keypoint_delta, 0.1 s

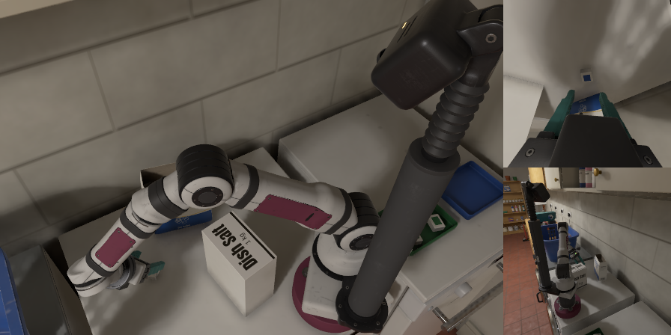R -222 832 460, 14 82 56, -92 -10 38, 48. Camera 900, 0 75 66, 100 0 0

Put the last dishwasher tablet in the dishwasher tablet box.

R501521494499486521492497500
